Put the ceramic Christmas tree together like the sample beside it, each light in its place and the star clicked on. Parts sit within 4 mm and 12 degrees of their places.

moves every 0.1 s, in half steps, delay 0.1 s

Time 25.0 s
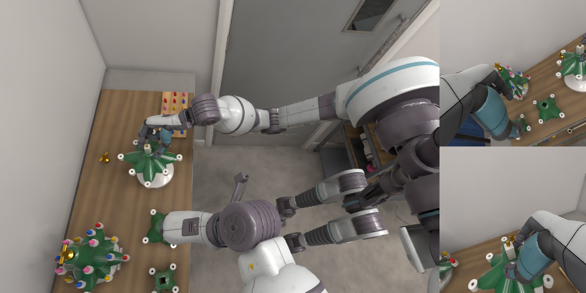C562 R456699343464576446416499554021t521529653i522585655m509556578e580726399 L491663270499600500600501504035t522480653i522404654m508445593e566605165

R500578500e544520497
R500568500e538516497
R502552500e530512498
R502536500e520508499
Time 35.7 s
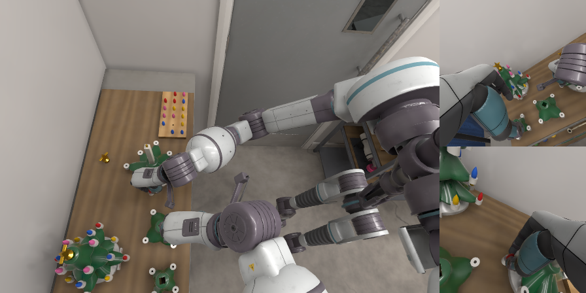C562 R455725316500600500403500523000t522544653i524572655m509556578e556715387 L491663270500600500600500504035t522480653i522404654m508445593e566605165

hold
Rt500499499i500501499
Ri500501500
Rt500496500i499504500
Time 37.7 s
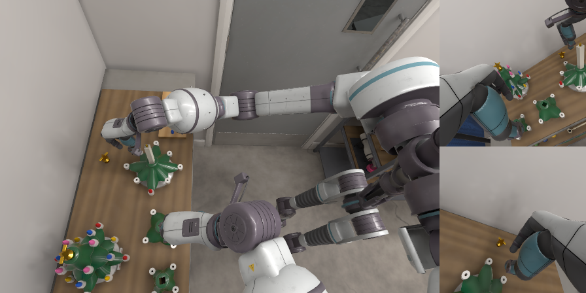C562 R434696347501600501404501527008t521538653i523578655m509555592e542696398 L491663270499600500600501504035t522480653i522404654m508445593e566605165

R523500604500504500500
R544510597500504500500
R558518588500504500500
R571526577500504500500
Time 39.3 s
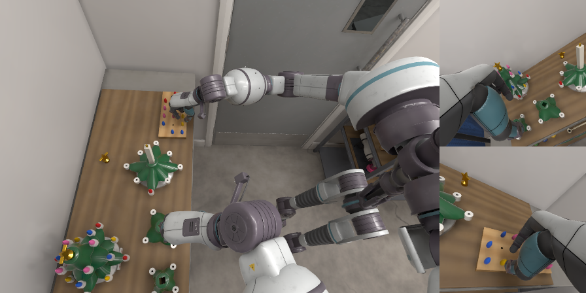C562 R480726397500600500406500535008t521538653i523578655m509554593e600709440 L491663270499600500600501504035t522480653i522404654m508445593e566605165

hold
hold
R500520500
R500538500500502500500
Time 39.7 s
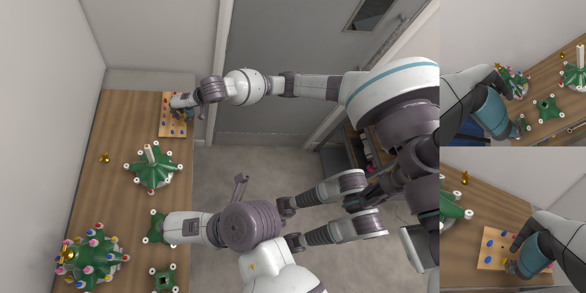C562 R480727397500600500407500536008t521538653i523578655m509554593e600709440 L491663270499600500600501504035t522480653i522404654m508445593e566605165

R500542500
R500530500
R500518500
hold
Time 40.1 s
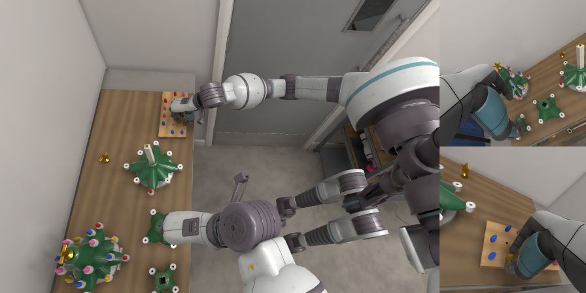C562 R480734397501600500407501536008t521538653i523578655m509554593e603712438 L491663270500600500600501504035t522480653i522404654m508445593e566605165

hold
hold
Rt500502501i501496500
Rt500504500i501494500
Rt500505500i501494500
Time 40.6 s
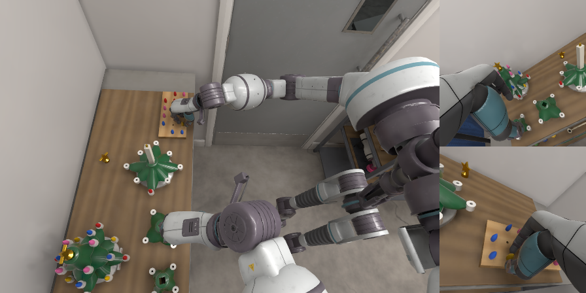C562 R480735397501600500407500536006t521539653i524576655m509554593e603712438 L491663270500600500600500504035t522480653i522404654m508445593e566605165

Rt500505500i500494500
Rt500501500i500498500
Rt501504499i501495498m500500499
Rt501508497i502491496m500499496
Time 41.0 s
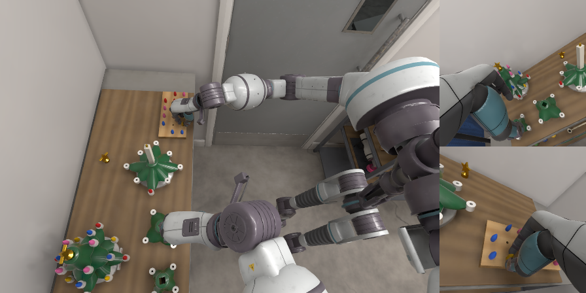C562 R480735397501600500407500536002t521541654i524572656m509554593e603712438 L491663270500600500600501504035t522480653i522404654m508445593e566605165

Rt501511497i502489496
R500492500t501511497m500500496
R500480500t501511497m500500496
R496466498i501489497m500500496
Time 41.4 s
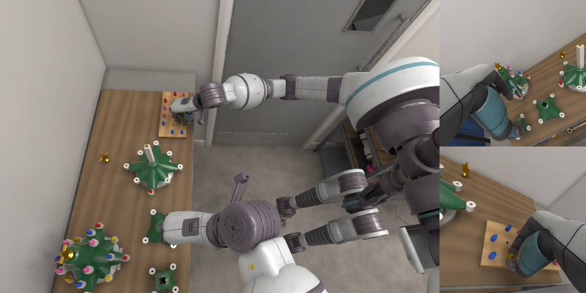C562 R480734397501600500407500536000t521542653i525571655m509554588e603712438 L491663270500600500600500504035t522480653i522404654m508445593e566605165

R490456495m500500496
R469452486e452486495
R438454470t502511497m500500496
R415460458
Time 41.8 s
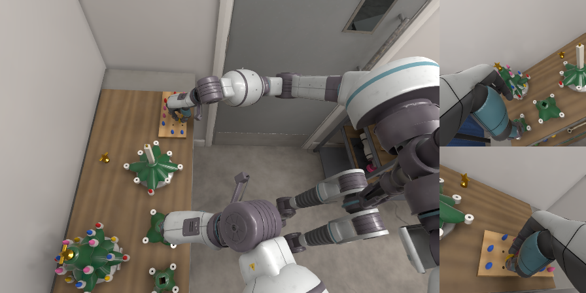C562 R475724395500600500407500536000t521542653i524570655m509554583e597710438 L491663270499600500600501504035t522480653i522404654m508445593e566605165

R405468452m500500497
R405470448m500501498
R410472444
R416476436
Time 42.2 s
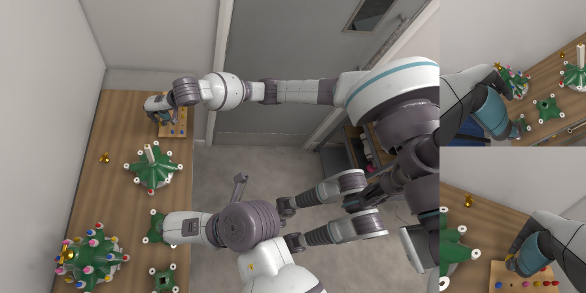C562 R455717384501600500407501536000t521542653i524570655m509555580e575708427 L491663270500600499600500504035t522480653i522404654m508445593e566605165

R421482427
R429484417
R440488410500498502500
R457490401m500501499e446490434
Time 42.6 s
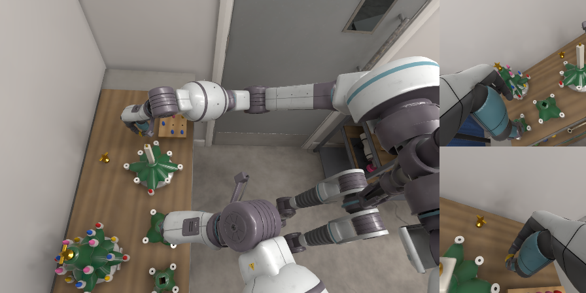C562 R439713368502600500407501536000t521542653i524570655m509555580e558705411 L491663270500600499600500504035t522480653i522404654m508445593e566605165

R473492396
R493496393
R509500392
R521510397500500502500
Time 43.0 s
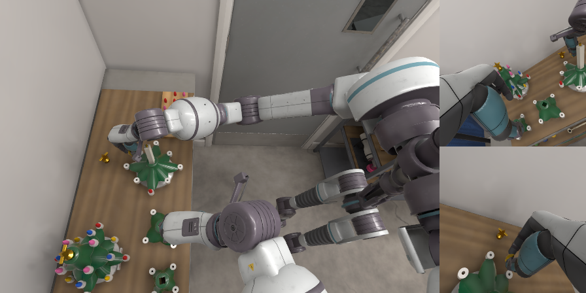C562 R435712346501600500406501535001t521542653i524570655m509556579e548704396 L491663270500600500600500504035t522480653i522404654m508445593e566605165

R528520408
R529530432e508518468
R519538461e513516487
R509534485
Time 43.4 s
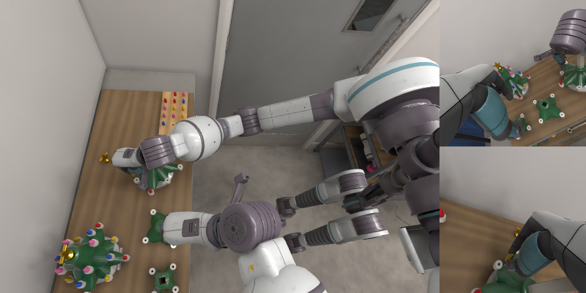C562 R440717328500600500406500535001t521542653i524570655m509556579e548708385 L491663269500600500600500504035t522480653i522404654m508445593e566605165

hold
R500504500
hold
hold
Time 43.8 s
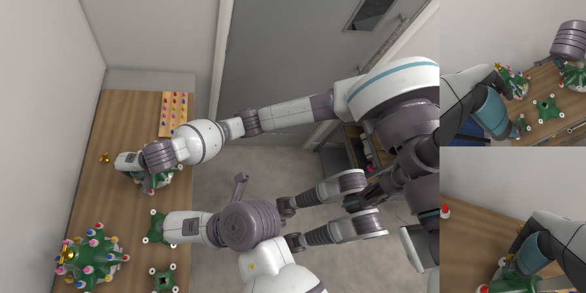C562 R441720327500600500407500535001t521542653i524570655m509556579e549709385 L491663270499600500600501504035t522480653i522404654m508445593e566605165

hold
hold
R498504502
R498508502
R498510500
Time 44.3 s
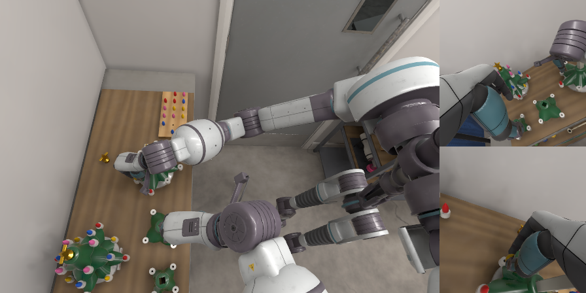C562 R441720327500600500406500535001t521542653i524570655m509556579e549709385 L491663270500600500600501504035t522480653i522404654m508445593e566605165

R500508500t503511497
R500508500
R500510500
R500510500
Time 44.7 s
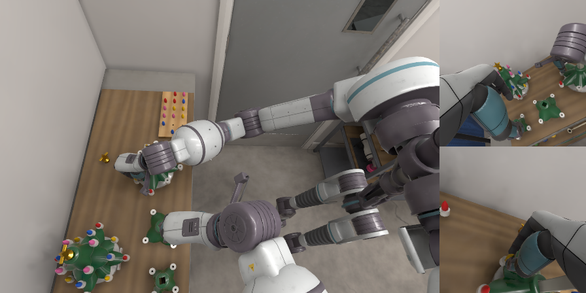C562 R441722327500600500406500535001t521542653i524570655m509556579e550710385 L491663270500600500600500504035t522480653i522404654m508445593e566605165

R500510500
R500510500
R500510500
hold
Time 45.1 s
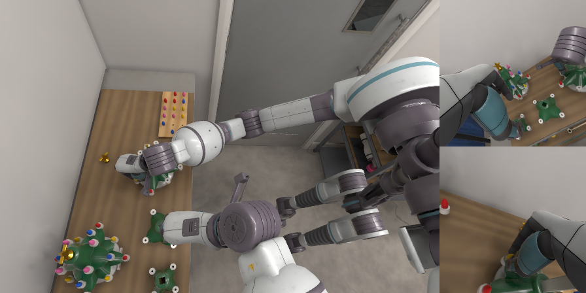C562 R441724327500600500406500535001t521542653i524570655m509556579e551711385 L491663270500600500600500504035t522480653i522404654m508445593e566605165

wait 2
Rt502509498i501492498
Rt501503499i501497499
Rt500499500i500501500
hold
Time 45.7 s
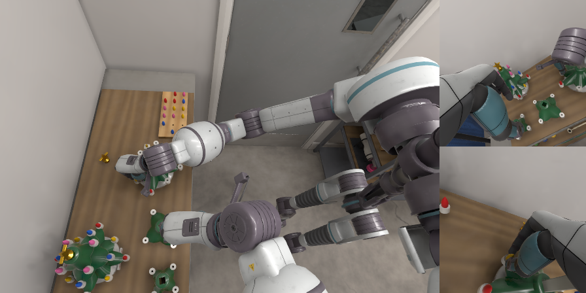C562 R441725327500600500406500535002t521542653i524571655m509556579e551711385 L491663270500600500600500504035t522480653i522404654m508445593e566605165

Rt500499500i500501500
Rt500499500
Rt500497500i499503500
Rt501495500i499507499m500499503
Rt500496500i499506499m500499504
Rt500499500m500499509
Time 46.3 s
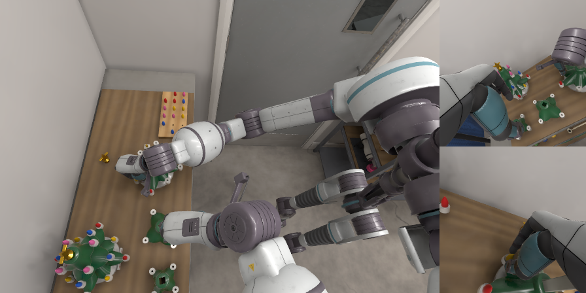C562 R441725327500600500406500535009t521537653i524576655m509555580e551711385 L491663270500600500600500504035t522480653i522404654m508445593e566605165

R500496500t500502500i500501500m500500505
R500474500m500500503
R498452504m500500503
R486442531500504500500i500499500
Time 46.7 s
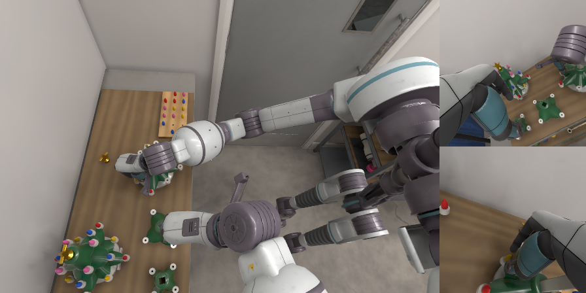C562 R441722327500600500406500535009t521538653i524579655m509555586e550710385 L491663270500600500600500504035t522480653i522404654m508445593e566605165

R474450564500508500500m500500503
R468464592500510500500m500500503e487472541
R469478604500510500500e495476552
R479490609500510500500m500500503
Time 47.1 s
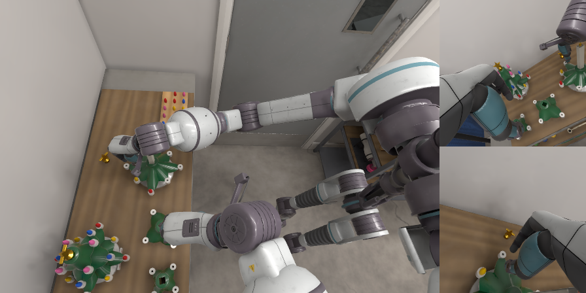C562 R435712342500600500409500541008t522538653i524578655m509554591e547705389 L491663269499600500600501504035t522480653i522404654m508445593e566605165

R491498610500508500500
R503498608500508500500
R515502609500510500500
R531508606500510500500
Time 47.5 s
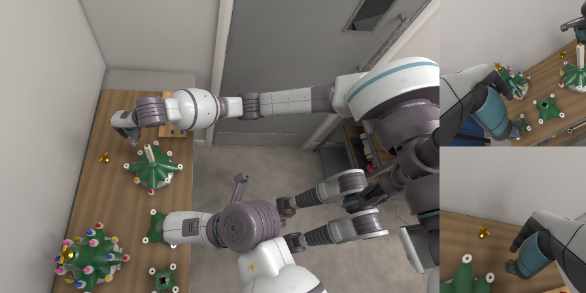C562 R433712362501600500411501546008t521538653i524578655m509554593e549703401 L491663270499600500600501504035t522480653i522404654m508445593e566605165

R545512601500510500500e553506570
R558512592502510500500
R568514585502510500500
R579520575500510498500
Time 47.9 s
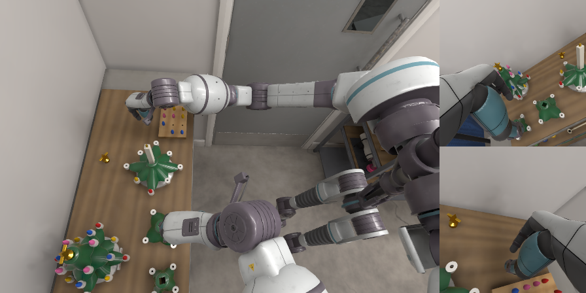C562 R444714386500600500415500553008t521538653i524578655m509554593e561705416 L491663270499600500600501503035t522480653i522404654m508445593e566605165

R584518568500510498500
R590518558500508498500
R595522550
R594526540500502498500e593508552
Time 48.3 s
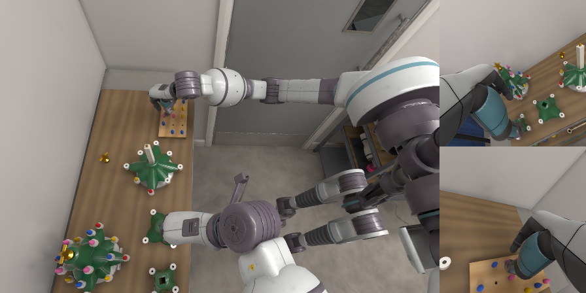C562 R462718401500600500419500558008t521538653i524578655m509554593e578709428 L491663270500600500600500504035t522480653i522404654m508445593e566605165

R586530534e589504546
R563536520
R537538511
R516524505
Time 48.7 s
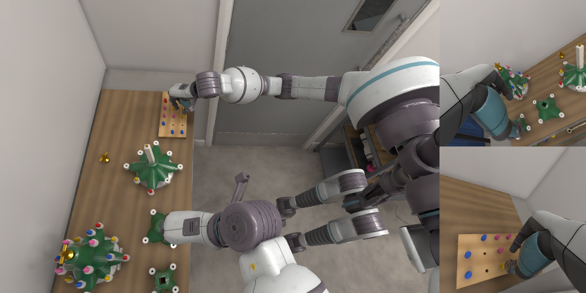C562 R477724407500600500419500559008t521538653i524578655m509554593e597710437 L491663270499600500600501503035t522480653i522404654m508445593e566605165

R504508500
hold
hold
R500520500
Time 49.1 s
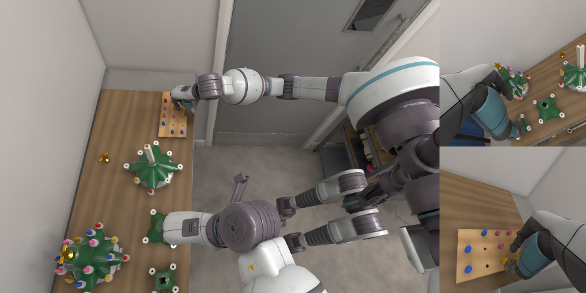C562 R479727407501600500419501559008t521538653i524578655m509554593e599711437 L491663270500600500600500504035t522480653i522404654m508445593e566605165

R500538500
R502544500
R500532500500500502500
R500518500
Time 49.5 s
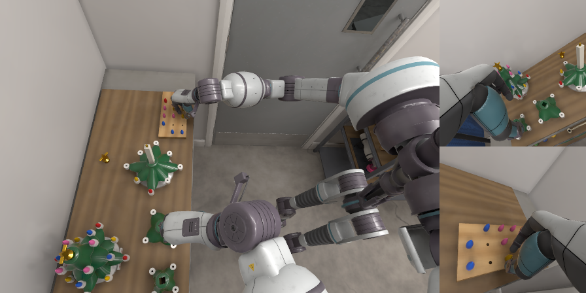C562 R480734407501600500419501559008t521538653i524578655m509554593e602713436 L491663270500600500600500504035t522480653i522404654m508445593e566605165

hold
hold
Rt500502500
Rt500505500i500497501
Rt500505500
